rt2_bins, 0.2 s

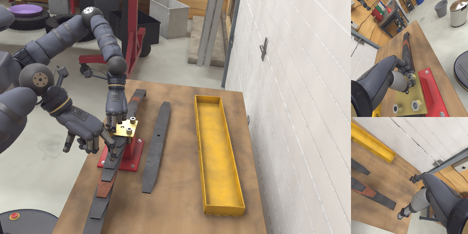R 491 -289 320, 0 0 -100, 100 0 0, 96, tips 15 -12 123, 23 106 124, 6 106 125, -10 40 66, -21 39 60. L 455 75 147, -1 0 -100, -20 98 1, 12, tips 15 -32 124, 24 -60 125, 6 -59 125, -10 -42 56, -22 -41 51. Base. Camera 731 -984 892, -4 85 -53, 99 10 8

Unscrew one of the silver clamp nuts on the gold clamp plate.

0 128 128 128 128 128 128 0 128 128 128 128 128 128 128 128 128 128 128 128 128 128 128 128 128 128 127 127 169 254 128 126 127 128 129 127 128 128 128 127 127 128 128 128 128 128 128 128
